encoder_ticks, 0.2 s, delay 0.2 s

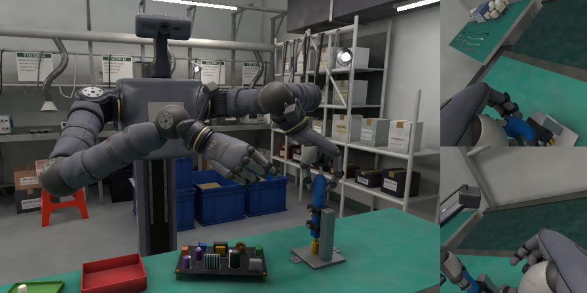R joints 59 18 -50 94 -132 55 -101, 622 84 221, 0 83 -56, 100 -1 0, 18, tips 15 24 125, 15 70 125, 6 44 74, -10 40 66, -22 39 59. L joints 96 31 -93 86 62 -106 113, 619 225 172, 0 -1 -100, -44 -90 1, 21, tips 14 -27 124, 24 -63 125, 6 -64 125, -10 -42 57, -22 -42 51. Torso joints 583. Base. Camera 1148 -252 381, -90 39 -18, 40 92 0
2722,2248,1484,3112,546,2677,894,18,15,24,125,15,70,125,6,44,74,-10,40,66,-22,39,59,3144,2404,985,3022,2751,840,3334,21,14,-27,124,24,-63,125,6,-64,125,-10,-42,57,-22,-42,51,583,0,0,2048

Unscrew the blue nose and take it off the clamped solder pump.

2722,2248,1484,3113,545,2678,896,18,15,23,125,15,71,125,6,43,75,-10,40,66,-21,39,60,3201,2343,887,2932,2868,816,3479,26,15,-24,124,24,-67,125,6,-67,125,-10,-41,57,-21,-42,51,583,0,0,2048
